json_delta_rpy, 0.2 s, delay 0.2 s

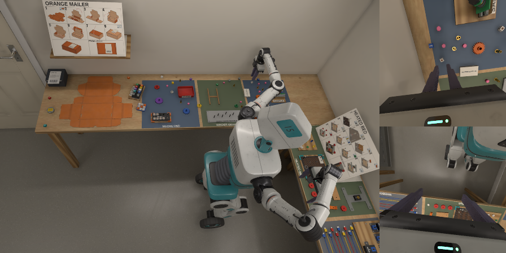R 303 -217 1064, 0 0 -100, 0 100 0, 128. L 269 741 876, -2 0 -100, 0 -100 0, 25. Base. Camera -496 -582 2394, 13 50 -86, 99 -8 10

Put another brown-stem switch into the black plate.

{"left": {"position": {"x": 0.9, "y": 0.6, "z": -6.2}}}
